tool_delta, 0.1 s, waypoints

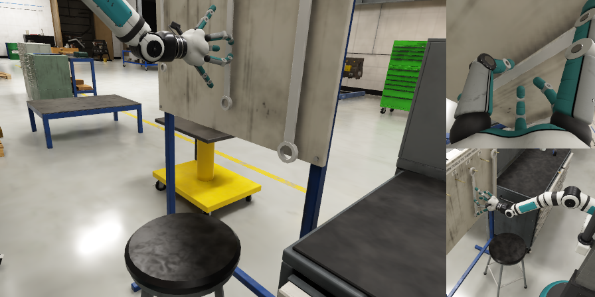R -1 8 938, 75 0 66, 66 0 -75, 51, tips 0 -32 146, 112 -37 130, 20 28 146, -20 28 146, -113 -36 129. Camera 1212, 1 33 94, 100 -4 0

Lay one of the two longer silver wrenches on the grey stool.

R501500516500499499493t500504500i500500500m498496500r502496500l500500499
